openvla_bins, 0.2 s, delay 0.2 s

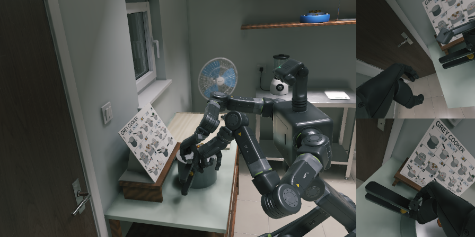R 53 200 1373, 8 93 37, -93 -6 36, 13, tips 14 27 124, 15 65 125, 6 45 63, -10 42 56, -22 41 51. L 120 192 1112, 8 92 38, 100 -8 0, 44, tips 15 -17 124, 24 -76 125, 6 -77 126, -10 -41 66, -21 -39 60. Base. Camera 911, -7 -92 -38

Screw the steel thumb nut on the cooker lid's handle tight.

127 128 129 127 108 121 40 128 126 128 129 131 128 128 128 128 128 128 128 128 127 129 128 128 128 128 128 128 117 128 128 128 128 128 128 128 128 128 128 128 128 128 128 128 128 128 128
